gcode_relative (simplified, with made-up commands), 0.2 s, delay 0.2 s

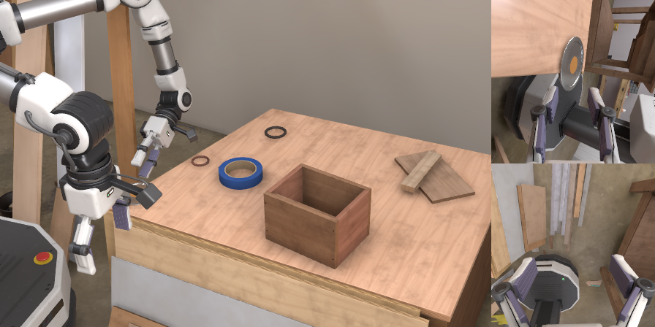R 679 -248 315, 0 0 -100, 0 -100 0, 96. L 382 347 33, -6 -90 -42, -3 -42 91, 42. Camera 1198 -926 986, -32 77 -54, 93 35 -5

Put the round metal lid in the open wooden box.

T2 G91 G1 X-1.3 Y-13.7 Z-8.9
